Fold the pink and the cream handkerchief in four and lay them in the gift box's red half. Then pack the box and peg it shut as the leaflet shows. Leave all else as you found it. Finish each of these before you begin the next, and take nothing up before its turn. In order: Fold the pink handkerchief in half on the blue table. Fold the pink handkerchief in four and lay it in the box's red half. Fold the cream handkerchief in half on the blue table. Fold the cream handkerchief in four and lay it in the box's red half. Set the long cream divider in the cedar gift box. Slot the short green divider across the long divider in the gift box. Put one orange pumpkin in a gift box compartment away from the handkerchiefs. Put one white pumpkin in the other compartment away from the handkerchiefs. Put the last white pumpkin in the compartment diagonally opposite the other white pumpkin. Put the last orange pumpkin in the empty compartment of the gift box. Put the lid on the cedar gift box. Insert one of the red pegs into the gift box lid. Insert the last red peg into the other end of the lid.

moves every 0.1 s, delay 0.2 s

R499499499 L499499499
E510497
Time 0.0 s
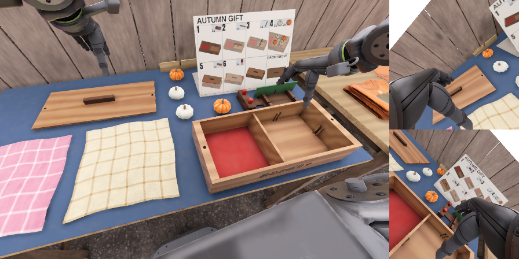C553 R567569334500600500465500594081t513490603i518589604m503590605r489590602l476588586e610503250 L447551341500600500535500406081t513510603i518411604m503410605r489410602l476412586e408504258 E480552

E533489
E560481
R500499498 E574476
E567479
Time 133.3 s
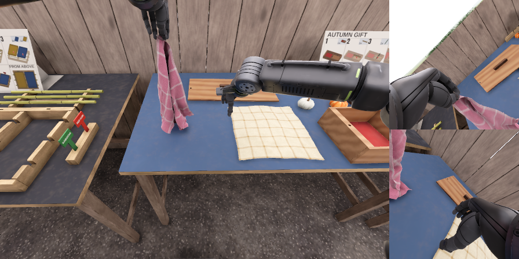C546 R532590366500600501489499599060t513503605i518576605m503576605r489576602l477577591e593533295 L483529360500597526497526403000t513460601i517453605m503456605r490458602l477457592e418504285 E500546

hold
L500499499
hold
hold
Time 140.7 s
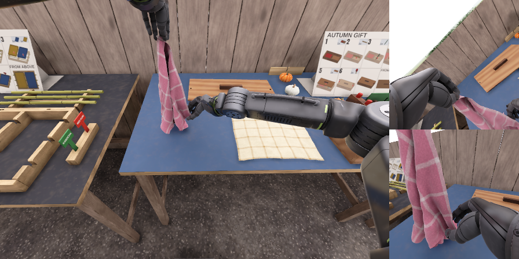C546 R496593358433574496489495599021t513524604i518556605m503559605r489557602l477559592e593552298 L483529360500597526497526403000t513460601i517453605m503456605r490458603l477457592e418504285 E500546

Rt500505499i500497500m500499500
Rt500499500i499500500m500498500
Rt500501500i500499500m500499500
Rt500506499i500496499m500498500r500498500l500497500
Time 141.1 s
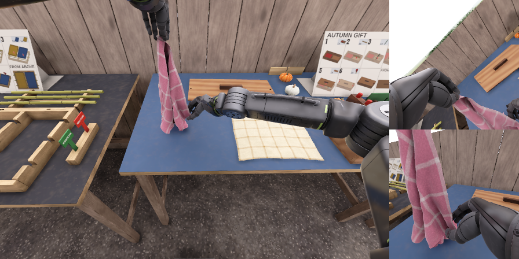C546 R496593358433574496489495599017t513526603i517554605m503558605r489555602l477558592e593552298 L483529360500597526497526403000t513460601i517453605m503456605r490458602l477457592e418504285 E500546

Rt500500501i500499500m500496500
hold
R499499499t500499500i500500501m500499500
Rt501507498i500495499m500499499r500497500l500498500
Rt500502500i500498500m500496500
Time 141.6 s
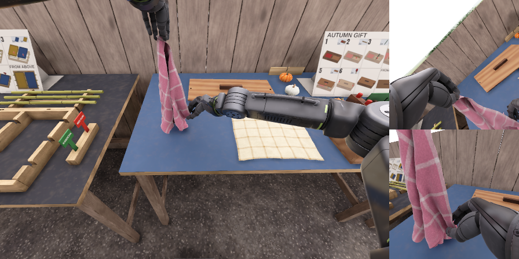C546 R496593358433574496489495599014t513527604i517553605m503554605r489553602l477555592e592552298 L483529360500597526497526403000t513460601i517453605m503456605r490458603l477457592e418504285 E500546

Rt500503499i500499499m500499500
Rt500508498i500497499m500497500
Rt499501501i500498500m500497500r500498500l500497500
Rt500498501i500501501m500499500
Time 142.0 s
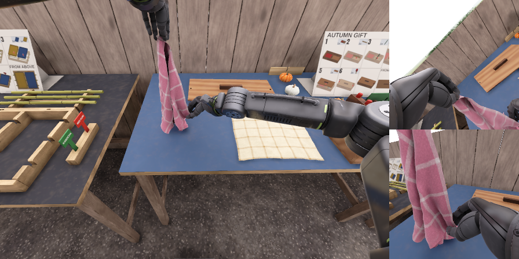C546 R496592358433574496489495599008t513531603i517550605m503552605r489551602l476553592e592552298 L483529360500597526497526403000t513460601i517453605m503456605r490458602l477457592e418504285 E500546

Rt500502500i500498500m500498500r500495500l500495500
Rt500497501i500501501m500500501r500499500l501499500
Rt500505499i500498499m500499500r500497500l501497500
Rt500497501i500500501m500499500r500501500l500501500
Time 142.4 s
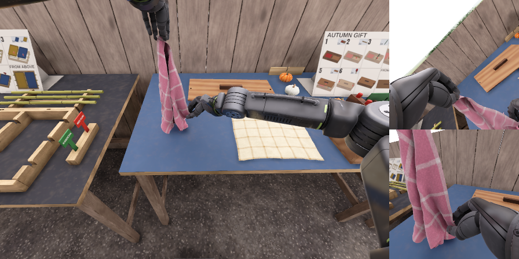C546 R496592358433574496489495599002t513534604i517548605m503550605r489547603l477548592e592552298 L483529360500597526497526403000t513460601i517453605m503456605r490458602l477457592e418504285 E500546

Rt500502499i500498499r500497500l500497500
Rt501506498i500496499m500497499r500497500l500497500
R499499498t500502501i500496500m500496500r500494500l500494500
Rr500494500l500494500
Rt499501501i500496500m500496500r500494499l500494500
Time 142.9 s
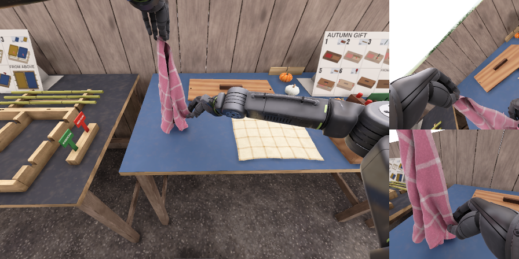C546 R496592358433574496489495599000t513535603i518546605m503547605r489544603l477545592e592552298 L483529360500597526497526403000t513460601i517453605m503456605r490458602l477457592e418504285 E500546

Rt500505500i500494499m500495500
Rt500506500i500494499m500495500
Rt500507499i500494498m500495500
Rt500506498i499496499m500498499
